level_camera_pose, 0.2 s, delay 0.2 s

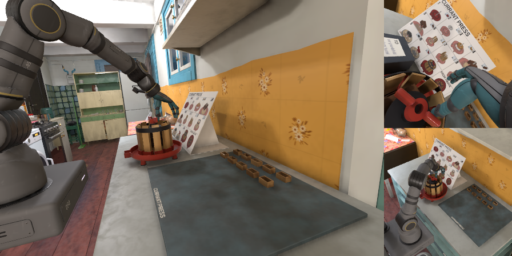R -119 108 791, 1 100 0, 81 -1 58, 72, tips 12 -1 105, 17 83 105, 3 84 105. Base. Camera 282, -2 20 98, 100 8 0
R470527448501600500581499558072t500500500i500500500m500500500 B500500500

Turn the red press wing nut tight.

R460527447500600500584500555077t498495499
